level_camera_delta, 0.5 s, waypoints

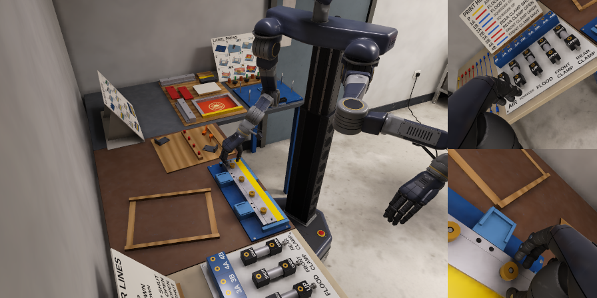R 29 945 1166, 0 100 1, -92 0 -40, 35, tips 15 21 124, 24 73 126, 7 69 124, -10 41 62, -22 40 55. L 530 740 677, 0 100 0, 91 0 42, 96, tips 15 12 123, 21 -106 124, 4 -106 125, -13 -107 122, -28 -104 102. Base. Camera 1014, -1 60 80, 100 1 0

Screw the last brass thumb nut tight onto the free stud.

R500496499499500500501t500501500i500500500m500503501r500500505l501499504 L500500500 B500500500
